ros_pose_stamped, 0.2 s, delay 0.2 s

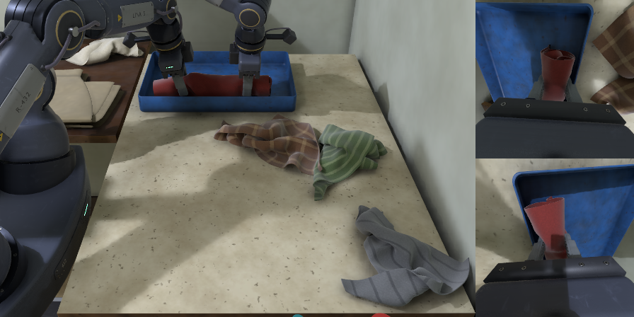R 341 414 57, 16 29 -94, -2 96 29, 38. L 495 411 58, -4 30 -95, 1 -95 -30, 39. Base. Camera 483 -653 611, -1 81 -59, 100 1 0
right_pose: {position: {x: 0.3409, y: 0.4137, z: 0.0571}, orientation: {x: 0.000, y: 0.986, z: 0.146, w: 0.082}}
right_gripper: {position: 0.0378}
left_pose: {position: {x: 0.4953, y: 0.4108, z: 0.0580}, orientation: {x: -0.988, y: -0.008, z: 0.021, w: 0.152}}
left_gripper: {position: 0.0387}
base: {forward: 0.0000, left: 0.0000, turn_left: 0.000}

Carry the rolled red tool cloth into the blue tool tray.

right_pose: {position: {x: 0.3418, y: 0.4310, z: 0.0406}, orientation: {x: 0.000, y: 0.985, z: 0.148, w: 0.083}}
right_gripper: {position: 0.0320}
left_pose: {position: {x: 0.4951, y: 0.4270, z: 0.0391}, orientation: {x: -0.988, y: -0.008, z: 0.024, w: 0.153}}
left_gripper: {position: 0.0334}
